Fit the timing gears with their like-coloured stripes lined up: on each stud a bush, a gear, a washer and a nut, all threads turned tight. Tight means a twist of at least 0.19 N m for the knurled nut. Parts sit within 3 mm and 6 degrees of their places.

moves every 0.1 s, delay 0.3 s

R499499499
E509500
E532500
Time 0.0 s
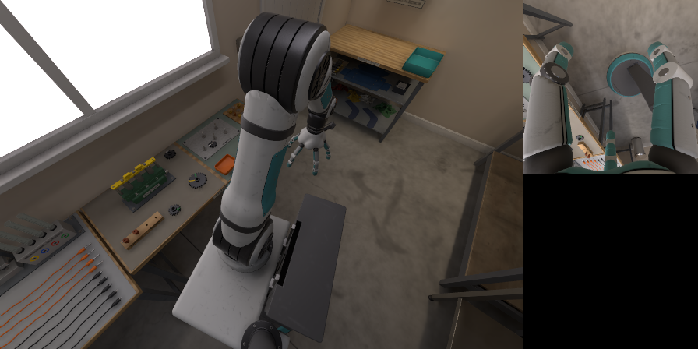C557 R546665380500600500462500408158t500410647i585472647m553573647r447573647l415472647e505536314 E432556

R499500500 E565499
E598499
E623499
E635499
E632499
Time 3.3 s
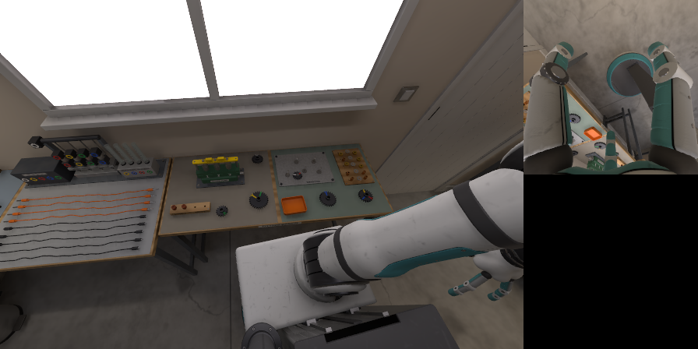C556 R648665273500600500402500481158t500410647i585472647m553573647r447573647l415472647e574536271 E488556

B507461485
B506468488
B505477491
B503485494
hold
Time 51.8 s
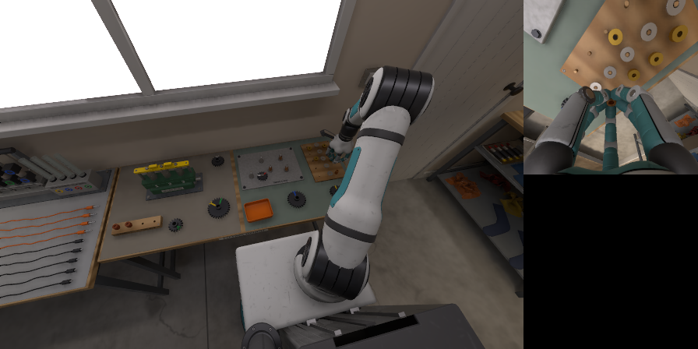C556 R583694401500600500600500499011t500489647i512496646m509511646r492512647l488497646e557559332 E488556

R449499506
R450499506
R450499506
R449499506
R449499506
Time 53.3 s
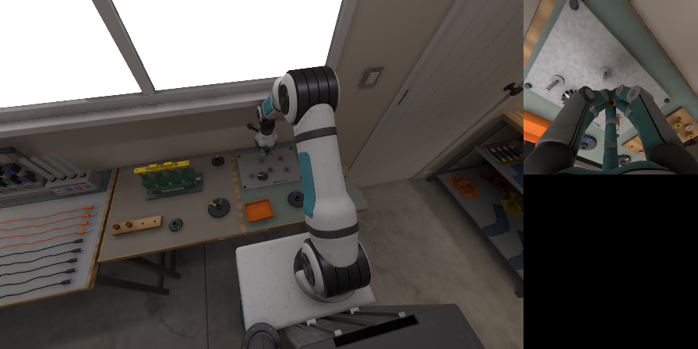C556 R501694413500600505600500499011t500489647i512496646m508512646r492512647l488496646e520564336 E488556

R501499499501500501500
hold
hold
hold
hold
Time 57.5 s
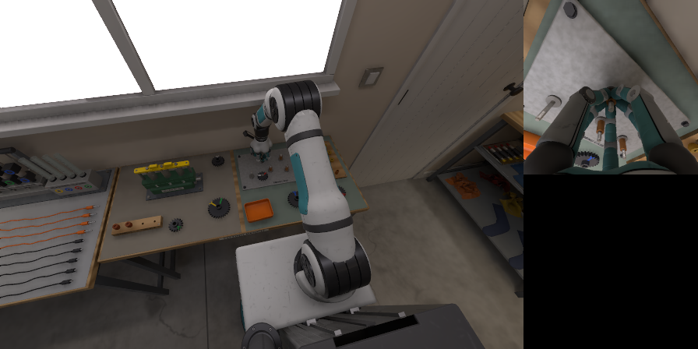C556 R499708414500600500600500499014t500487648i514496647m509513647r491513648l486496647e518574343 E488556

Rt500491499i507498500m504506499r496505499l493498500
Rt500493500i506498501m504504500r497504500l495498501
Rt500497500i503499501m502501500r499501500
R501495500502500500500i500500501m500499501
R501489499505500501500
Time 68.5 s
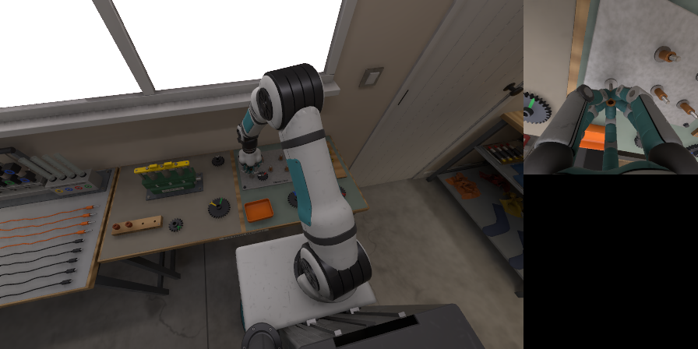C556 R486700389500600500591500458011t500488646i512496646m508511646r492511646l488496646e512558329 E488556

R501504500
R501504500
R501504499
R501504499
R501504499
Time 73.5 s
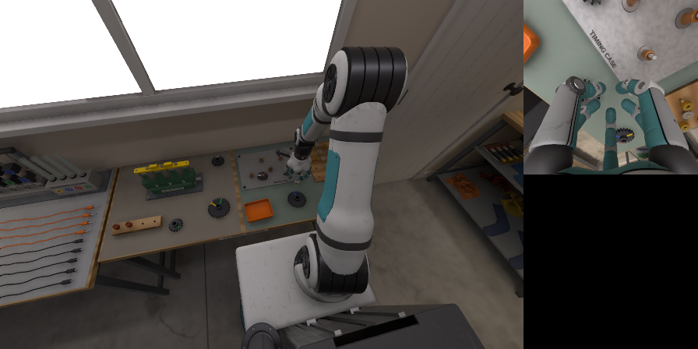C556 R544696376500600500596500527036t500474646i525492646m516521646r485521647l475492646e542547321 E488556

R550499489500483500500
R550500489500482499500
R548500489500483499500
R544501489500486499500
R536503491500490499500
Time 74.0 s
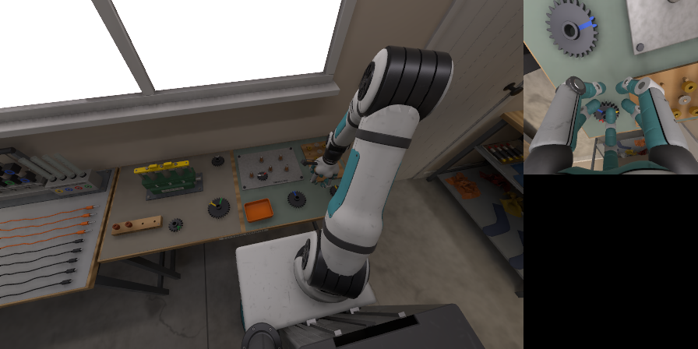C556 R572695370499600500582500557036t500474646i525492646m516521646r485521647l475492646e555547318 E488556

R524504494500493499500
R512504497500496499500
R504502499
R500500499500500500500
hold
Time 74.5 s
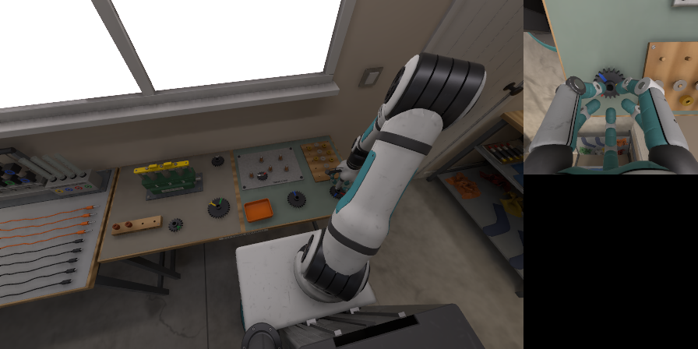C556 R591697365500600500568500573036t500474646i525492646m516521646r485521647l475492646e564549317 E488556

R500499499
R500501499
R500506499
R499512499
R499517499
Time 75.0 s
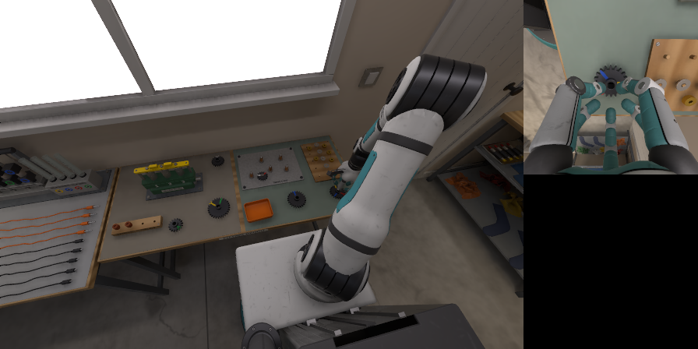C556 R591698365500600500568500573036t500474646i525492646m516521646r485521647l475492646e564550318 E488556

R499518500
R499517499
R500515499
R500511499
R500506499
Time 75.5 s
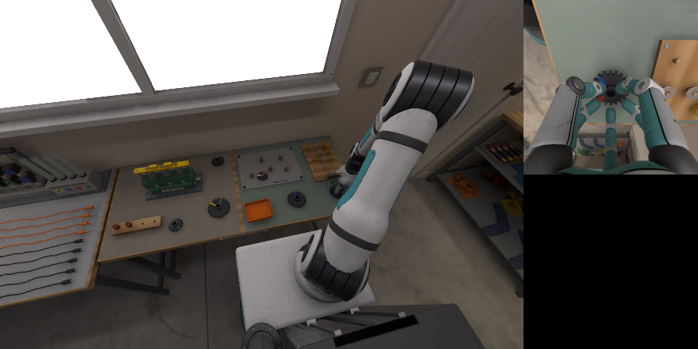C556 R591707366500600500568500573036t500474646i525492646m516521646r485521647l475492646e567555323 E488556

R500502499
hold
hold
hold
hold
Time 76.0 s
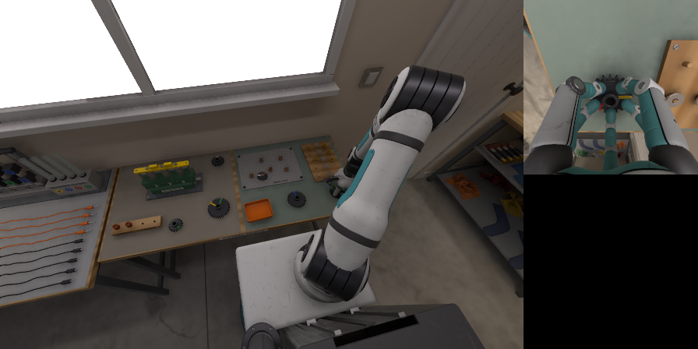C556 R591711366500600500568500573036t500474646i525492646m516521646r485521647l475492646e568557325 E488556

R498499498
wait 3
Rt500502500i498500500m498498500r501498500l502500500
Rt500504500i496501500m497496500r503496500l504501500
Rt500504500
Rt500504500i496501500m497496500r503496500l504501500
Rt500504500i496502500m497496500r500499500l504501500
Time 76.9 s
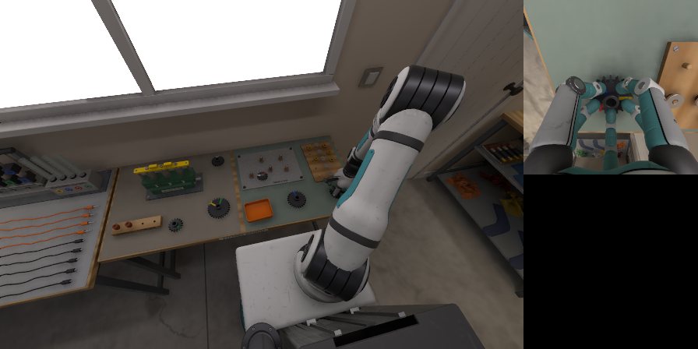C556 R591711365500600500568500573034t500475646i524492646m515520647r485521647l476492646e568557325 E488556

Rt500504500i496502500m497496500l504501500
Rt500504500i496502500m500500499r500500499l504502500
Rt500504500i495501500l499500500
Rt500499500i495501500
Rt500502499i497501498m497496498r502496498l504501498
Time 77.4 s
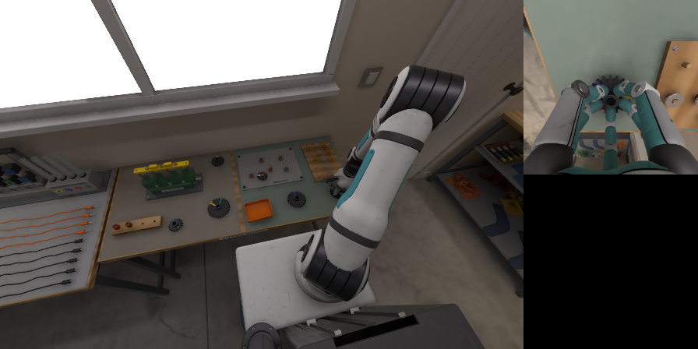C556 R591710365500600500568500573025t500481646i519494646m512516648r486519647l480493647e568557325 E488556

Rt500509495i488504493m490487493r509487493l515505493
Rt500516491i479506486m485480487r514480487l524508486
Rt500513493i482505489m488484489r512484489l520507489
Rr511485490l518507489
Ri483506489
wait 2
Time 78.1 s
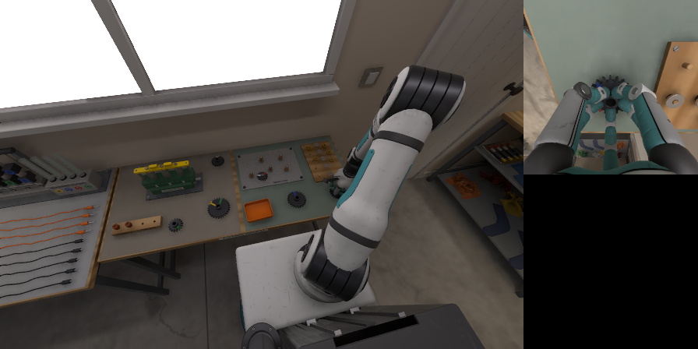C556 R591711365500600500568500573022t500484646i515495646m512515646r487517646l482493646e568557325 E488556

R500495499
R500490499500501500500
R498481500500504500500t500513493i482506489m487484488r512483489l519508488
R495473501500508500500t500512493i484506490m487485489r511485490l518508489
R487467504500514500500t500514492i481506488m486483487r513482488l521509487
R479467508500521500500t500515491i479507486m484481485r514480486l523509485
R468475512500525500500t500517490i477508484m483479483r516478484l525510483
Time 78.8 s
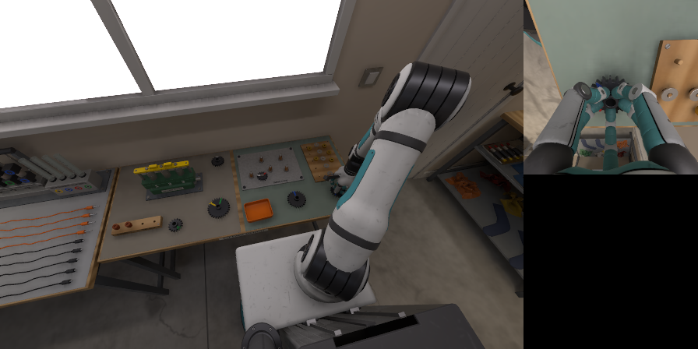C556 R590704365500600500573500569022t500484646i515495646m512515646r487518646l482494646e565553321 E488556

R459485515500527500500
R454492517500528500500
R453496518500528500500
R452498518501528500500
R452499518501529501500
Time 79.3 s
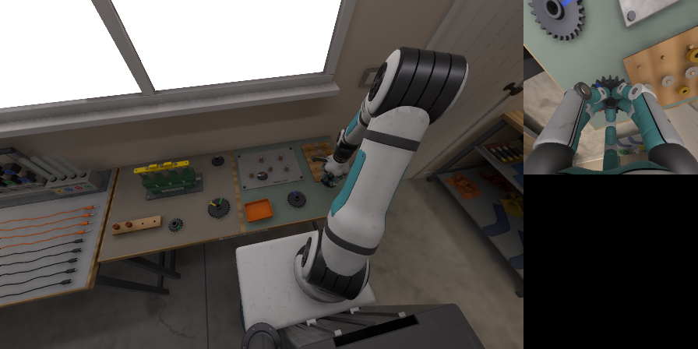C556 R571693373501600500596500528022t500484646i515495646m512515646r487518646l482494646e553546318 E488556

R452499519501529501500
R452498519500528501500
R451498518500528501500
R452499518501529500500
R452498519501529500500
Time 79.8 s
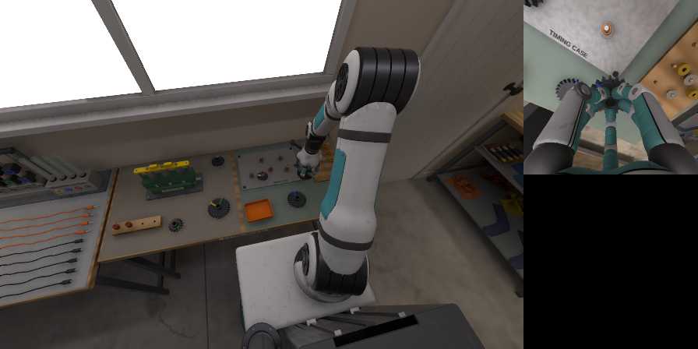C556 R544693384500600500597499474021t500484646i515495646m512515646r488518646l482494646e540548323 E488556

R453499519500528501500
R456500517500525501500
R462502514501521501500
R474503510501515501500m482479483
R486503505500509500500
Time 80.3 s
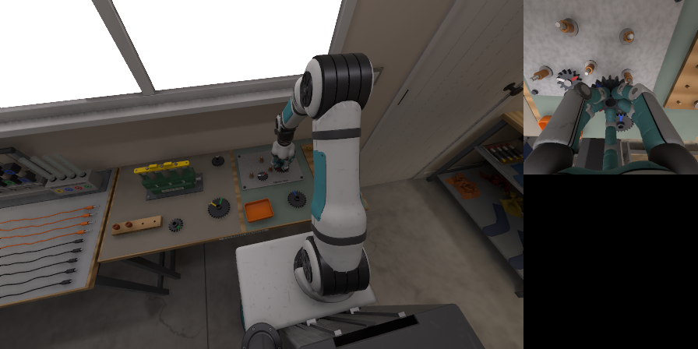C556 R518693395501600499571499429021t500484646i515495646m512515646r488518646l482494646e528554329 E488556

R495502501500504500500
hold
hold
hold
R501498500
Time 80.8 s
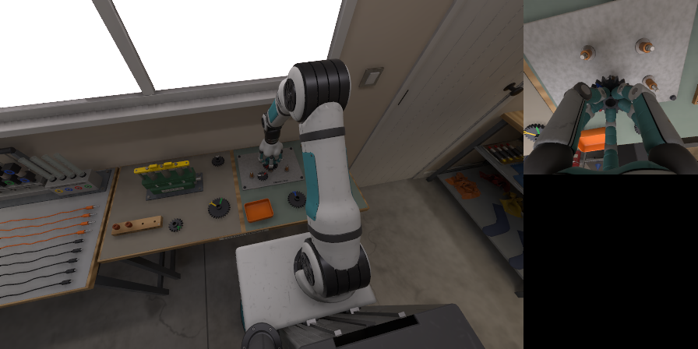C556 R510695398501600500558500419021t500484646i515495646m512515646r488518646l482494646e524557331 E488556

Ri478508485m481480482
R501498500
R502498501
R503500501
R502502500
R501503499
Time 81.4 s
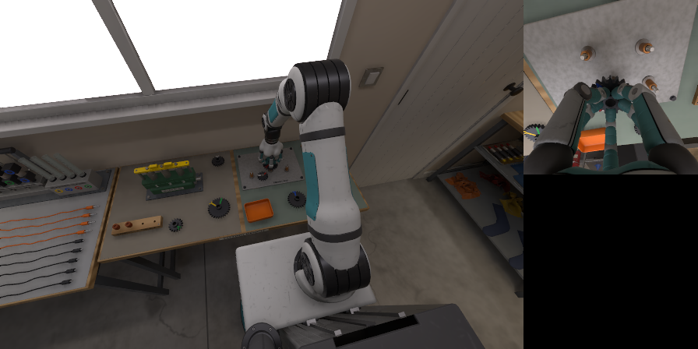C556 R510695399500600500559500419021t500484646i515495646m511515646r487518646l482494646e524557332 E488556

R501503499
R501503499t501516490i479507486m482479482r516478483l525511483
R501503499
R501503499
R501503499
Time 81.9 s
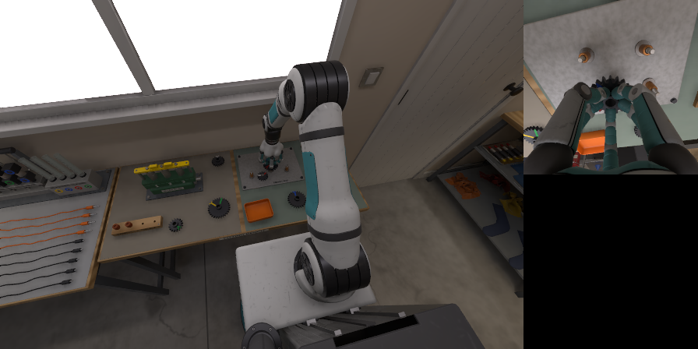C556 R510698399500600500559500419021t500484646i515495646m511515646r487518646l482494646e524558333 E488556

R501504499
R501504499
R501503500
R501503500
R501503499
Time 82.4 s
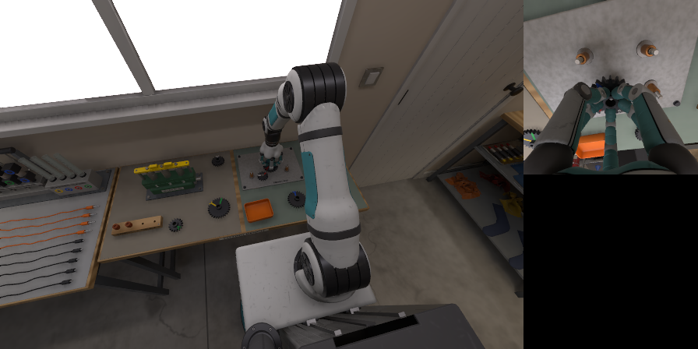C556 R510701399500600500559500419021t500484646i515495646m511515646r487518646l482494646e524560334 E488556

R501503499
R501503499
R501504500
R501503500
R501503499
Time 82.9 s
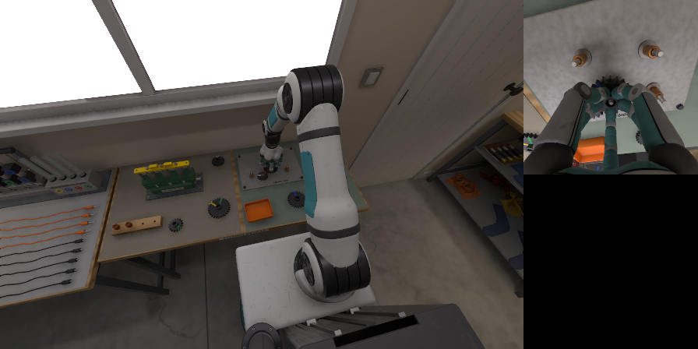C556 R511703399500600500559500419021t500484646i515495646m512515646r487518646l482494646e523562336 E488556

R501503499
R501503499
R501502499
hold
Rt501516490m481479481l525512482
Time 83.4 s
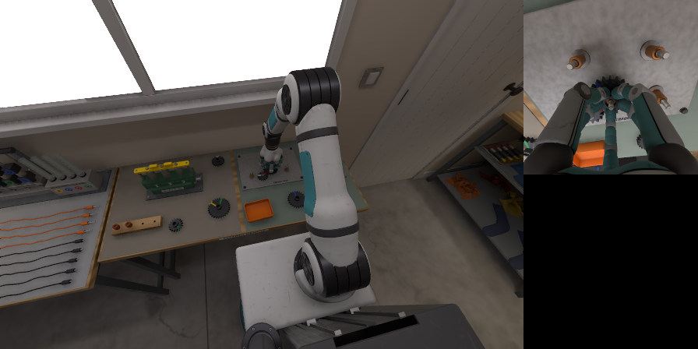C556 R511706399500600500559500419021t500484646i515495646m512515646r487518646l482494646e523564337 E488556

hold
hold
hold
hold
Rt501516491i480508487r516477483
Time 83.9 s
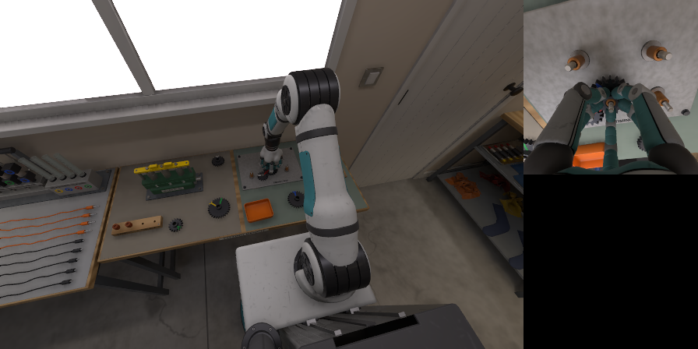C556 R511707399500600500559500419021t500484645i515495646m511515646r487518646l482494646e523564337 E488556

R502498500
hold
hold
hold
R501499499t500508496i489504494m490488492r508488493l514506492
Rt500500499i499500500m500499500r500499500l501500500
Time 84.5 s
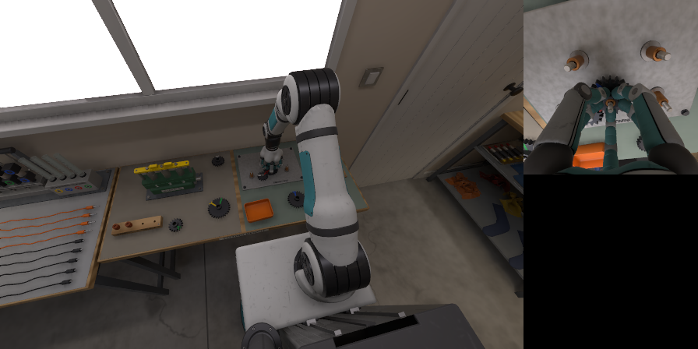C556 R511707399500600500559500419021t500484646i515495646m511515646r487518646l482494646e523564337 E488556

Rt500499500i501500500m500501500r500501500l499500500
Rr500501500
Rt500500499i500500499m500500499r500500499l500500499
Rt500499499i501500499m500501499r500500499l499500499
Rt500495499i505499499m502504499r497503499l496499499
Rt500491501i509497500m504506500r496505500l494498500
Rt500493501i507497500m503505500
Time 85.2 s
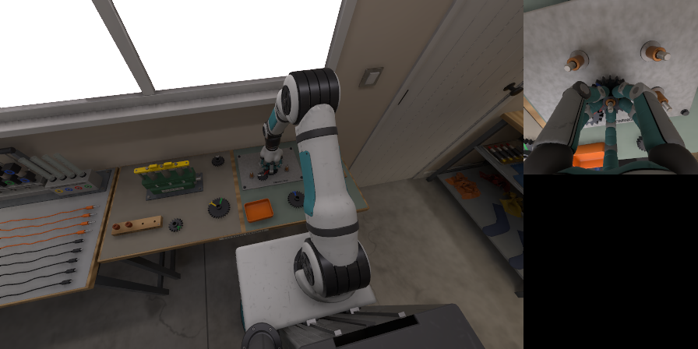C556 R511707399500600500559500419026t500482646i517495646m513517646r486520646l480493646e523564337 E488556

Ri504498501m501502501r499502501l498500501
R501495500m500499501r501499501
R501489500m500500501r500499500
R500482499r501499500
R499475498m499500500r501498500
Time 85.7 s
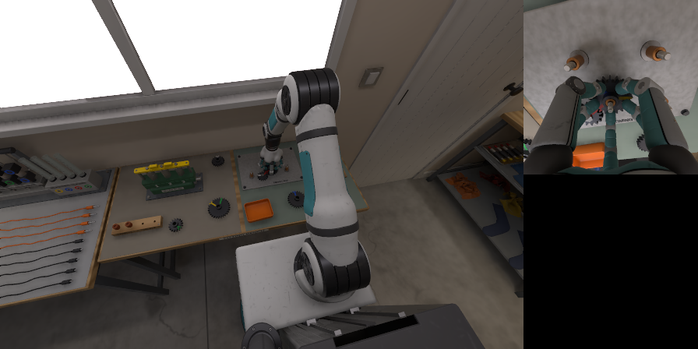C556 R511706399500600500559500419039t500474646i525492646m516522647r483524647l475492647e523564337 E488556

R493476492500497500500
R483484483500493500500
R473492475500491500500m500499500
R465496469500490500500
R461498465500489501500
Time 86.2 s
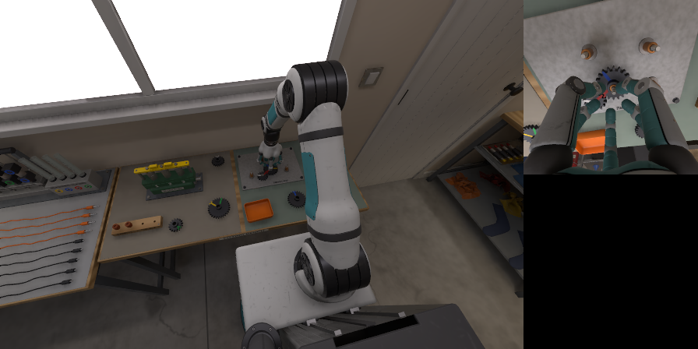C556 R507696396500600500563500422037t500474646i525492646m515522647r484521647l475492647e522556331 E488556

R461499464499488501500
R461499464499488500500
R461499464500489500500
R461499464500489501500
R461499464500489501500
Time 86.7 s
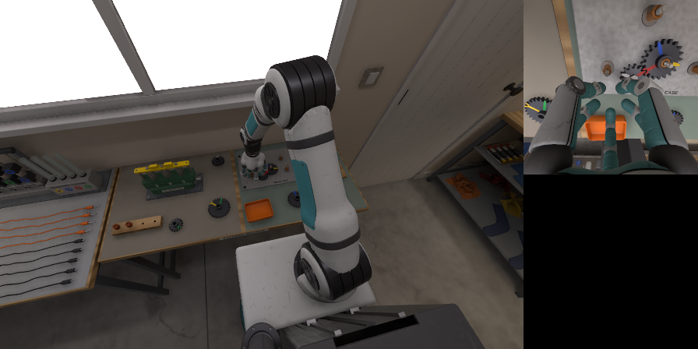C556 R485695378501600500578500437036t500474646i525492646m515521647r484521647l475492647e512552322 E488556

R461499464500489501500
R461499464499488500500
R462500466499489500500
R465502469500490501500
R473503475500492501500
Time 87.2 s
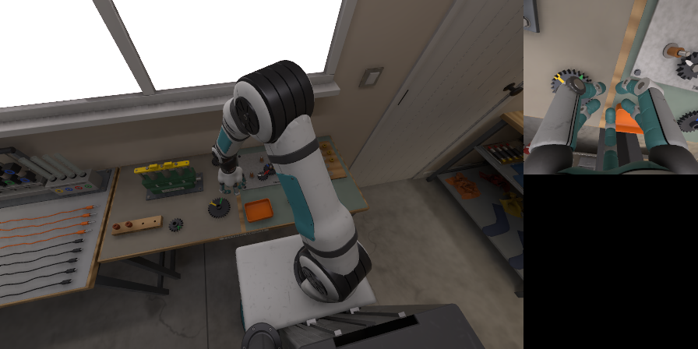C556 R462695358501600500590500456036t500474646i525492646m515521647r484521647l475492647e501550312 E488556

R483504483499494501500
R492503491
hold
R501499499500500500500
hold
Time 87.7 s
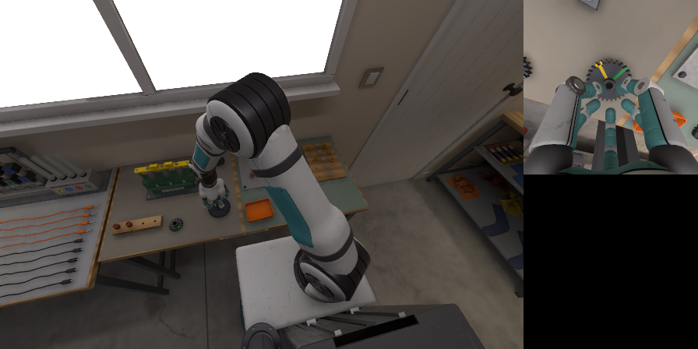C556 R449697347500600500595500468036t500474646i525492646m515521647r484521647l475492647e494551308 E488556

hold
R501505500
R501511500
R501516500
R501518499
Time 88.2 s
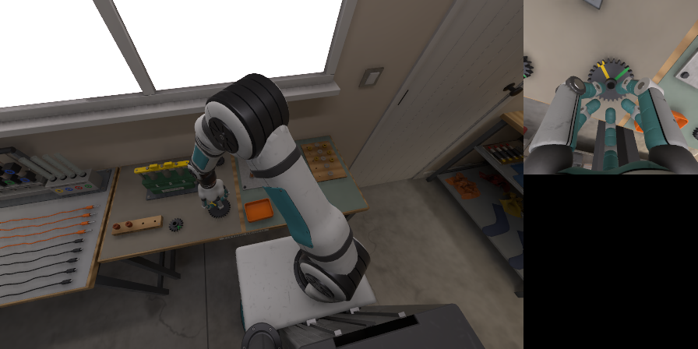C556 R449698347500600500595500468036t500474646i525492646m515521647r484521647l475492647e493552308 E488556

R501518499
R501516499
R502512499
R502508499
R501503499
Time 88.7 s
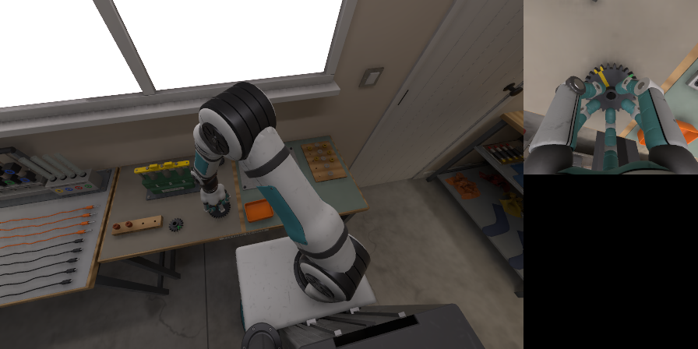C556 R449708347501600500595499468036t500474646i525492646m515521647r484521647l475492647e488558312 E488556

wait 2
Rt500501500i499500500m499498500r501498500l502500500
Rt500504500i496501500m497496500r503496500l505501500
hold
R501500500t500504500i496502500m497496500r503496500l505501500
Rt500504500i496502500m496496500r503496500l505501500
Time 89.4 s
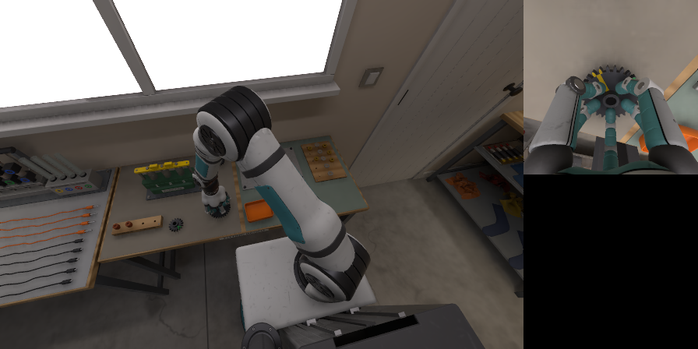C556 R449711347500600500595499468033t500475646i524492646m515519647r485520647l477493647e487559313 E488556

Rt500504500i496502500m499499500r503496500l506501500
Rt500504500i495501500r501500499l506501499
Rt500501499i498500499m498497498r502497498l503500498
Rt500507496i489503494m491488493r508489493l512503493
Rt500513492i480507487m485480486r514480487l522505487
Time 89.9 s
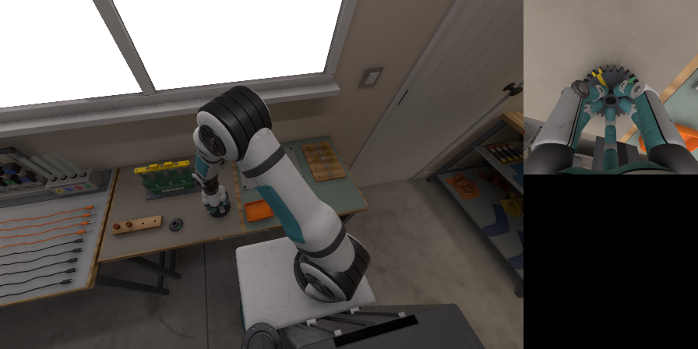C556 R449710347500600500595500468025t500481647i519494647m513517648r488517647l481495648e487559313 E488556

Rt500518490i475509483m483476482r517477482l527508483
Rm483478483l526508483
Rt500517490
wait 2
R501495499
R501490499
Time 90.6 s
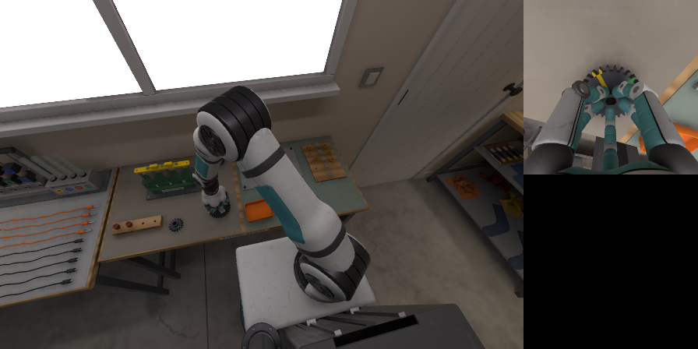C556 R449711347501600500595499468021t500482646i517494646m511515646r488515646l483495646e487560313 E488556

R502480500500499501500
R505472502500498501500
R512465506500496500500
R519465511500495500500m483478482r518479483l525509483
R528473518500494500500
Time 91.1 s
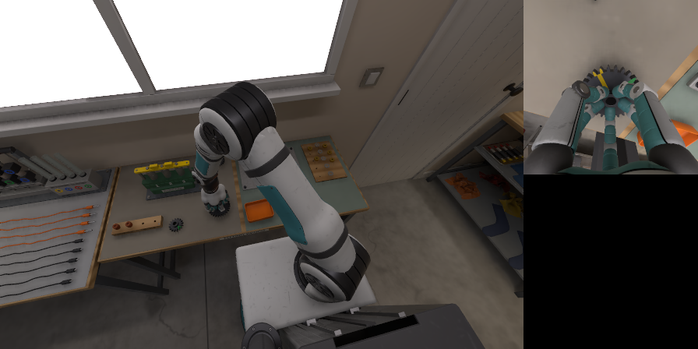C556 R450704347500600500595500470021t500482646i517494646m511515646r488514646l483495646e491555311 E488556

R536482523500493500500
R542490525500492500500
R544495527501492500500
R544498527501493499500
R544498527500493499500
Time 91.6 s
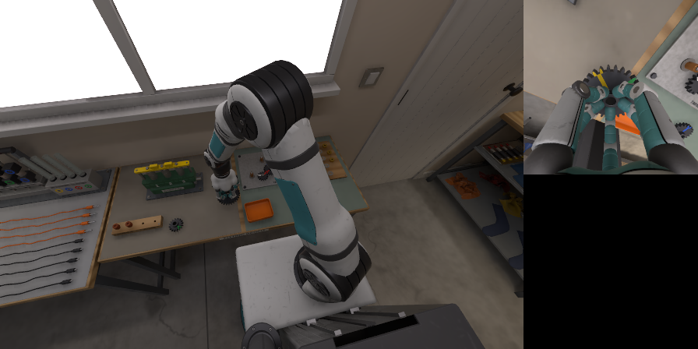C556 R466693358499600500598501482021t500482646i517494646m511515646r488515646l483495646e504547311 E488556

R544497528500492500500
R545497528501492500500
R545497527501493499500
R544497527500493499500
R544497527500493500500
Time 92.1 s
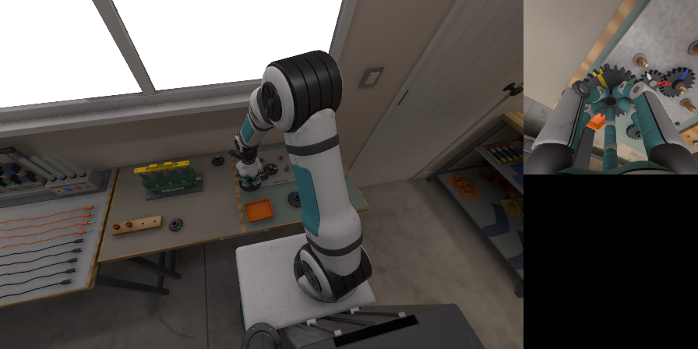C556 R491693373499600500600501497021t500482646i517494646m511515646r488515646l483495646e516547318 E488556

R545498527500493500500
R544497528501492499500
R543497527501492499500i476510484r519480483l525508484
R541499525500494500500
R536501522500495500500
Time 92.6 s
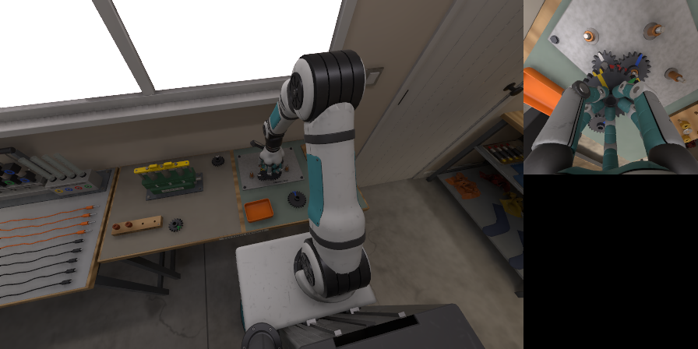C556 R515693388500600500599500511021t500482646i517494646m511515646r488515646l483495646e527551325 E488556

R525502515
R514502507501498499500
R506500502
hold
hold
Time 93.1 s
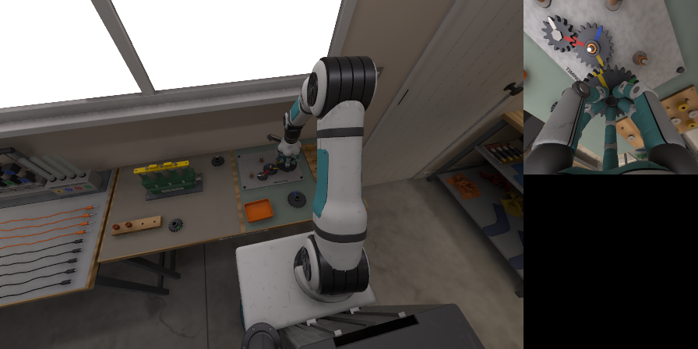C557 R531695398500600500598500519021t500482646i517495646m511515646r489515646l483495646e534555331 E488556

hold
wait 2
R499497500
Ri476510483r518479483l524509484
hold
hold
